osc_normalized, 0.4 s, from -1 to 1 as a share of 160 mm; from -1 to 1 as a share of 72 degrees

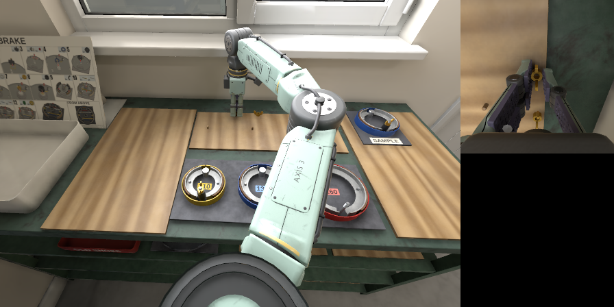R 877 5 29, -1 0 -100, 100 -1 -1, 14. Base. Camera 235 3 494, 67 3 -74, 4 -100 0

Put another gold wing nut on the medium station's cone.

[0.000, 0.000, 0.040, 0.000, 0.000, 0.000, 1.00, 0.000, 0.000, 0.000]
